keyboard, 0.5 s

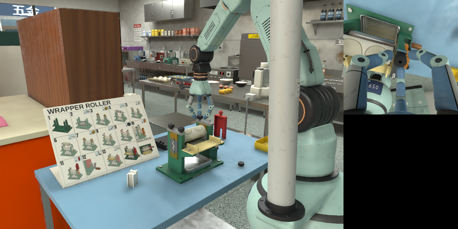R 117 298 1043, 0 100 0, 89 0 46, 32, tips 0 -24 147, 21 12 147, -21 12 147. Base. Camera 501, 0 27 96, 100 0 0

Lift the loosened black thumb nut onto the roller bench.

> e60 x9 thumb 0 5 0 index -5 -3 0 middle 4 -2 0
